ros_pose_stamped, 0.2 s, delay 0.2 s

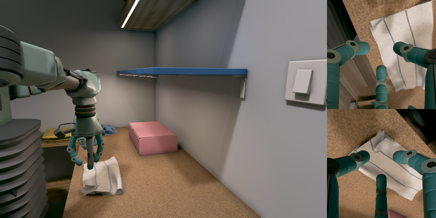R 440 -182 107, 0 0 -100, -28 96 0, 40, tips 0 -28 147, 24 14 147, -24 14 147. L 415 11 101, 0 0 -100, 94 34 0, 40, tips 0 28 146, 24 -14 146, -24 -14 146. Base. Camera 529 -835 385, 23 96 -17, 97 -23 1
right_pose: {position: {x: 0.4400, y: -0.1818, z: 0.1072}, orientation: {x: -0.141, y: 0.990, z: 0.002, w: 0.000}}
right_gripper: {position: 0.0398}
right_thumb: {thumb_x: 0.0000, thumb_y: -0.0281, thumb_z: 0.1470}
right_index: {index_x: 0.0237, index_y: 0.0142, index_z: 0.1470}
right_middle: {middle_x: -0.0244, middle_y: 0.0138, middle_z: 0.1468}
left_pose: {position: {x: 0.4146, y: 0.0111, z: 0.1008}, orientation: {x: 0.573, y: 0.819, z: -0.003, w: 0.000}}
left_gripper: {position: 0.0398}
left_thumb: {thumb_x: 0.0000, thumb_y: 0.0281, thumb_z: 0.1462}
left_index: {index_x: 0.0241, index_y: -0.0140, index_z: 0.1463}
left_middle: {middle_x: -0.0239, middle_y: -0.0140, middle_z: 0.1464}
base: {forward: 0.0000, left: 0.0000, turn_left: 0.000}

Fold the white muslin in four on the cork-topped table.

right_pose: {position: {x: 0.4685, y: -0.1737, z: 0.1036}, orientation: {x: -0.258, y: 0.966, z: 0.005, w: -0.005}}
right_gripper: {position: 0.0388}
right_thumb: {thumb_x: 0.0000, thumb_y: -0.0272, thumb_z: 0.1470}
right_index: {index_x: 0.0237, index_y: 0.0132, index_z: 0.1470}
right_middle: {middle_x: -0.0235, middle_y: 0.0138, middle_z: 0.1468}
left_pose: {position: {x: 0.4135, y: 0.0063, z: 0.0985}, orientation: {x: 0.578, y: 0.816, z: -0.003, w: 0.000}}
left_gripper: {position: 0.0368}
left_thumb: {thumb_x: 0.0000, thumb_y: 0.0291, thumb_z: 0.1462}
left_index: {index_x: 0.0251, index_y: -0.0140, index_z: 0.1463}
left_middle: {middle_x: -0.0239, middle_y: -0.0130, middle_z: 0.1464}
base: {forward: -0.0002, left: 0.0001, turn_left: 0.000}
